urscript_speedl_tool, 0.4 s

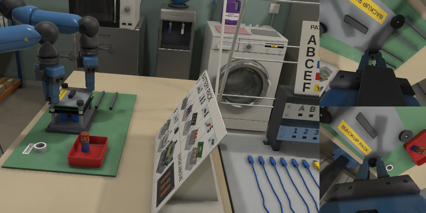R -337 483 1016, 0 100 0, 82 0 -57, 23. L -233 483 1149, 0 100 0, -31 0 95, 24. Base. Camera 1414, 3 43 90, 100 -7 0

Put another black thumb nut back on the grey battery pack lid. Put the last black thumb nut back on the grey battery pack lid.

speedl(in_tool([0.000, 0.000, 0.000, 0.00, 0.00, 0.80]), a=5) # right
rq_move(151) # right
speedl(in_tool([0.002, 0.001, 0.001, 0.00, 0.00, 0.79]), a=5) # left
rq_move(150) # left
set_base([0.000, 0.000, 0.000])
